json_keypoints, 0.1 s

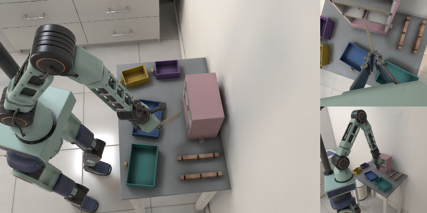R 439 178 927, 26 29 -92, 79 -62 3, 5. Base. Camera 591 -282 2073, -13 42 -90, 96 28 -1
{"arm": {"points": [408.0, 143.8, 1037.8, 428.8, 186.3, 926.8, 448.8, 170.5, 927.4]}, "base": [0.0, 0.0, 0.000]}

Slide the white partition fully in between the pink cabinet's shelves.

{"arm": {"points": [383.5, 172.7, 1040.6, 413.8, 211.3, 930.7, 427.7, 196.8, 931.2]}, "base": [0.2, 0.0, 0.000]}
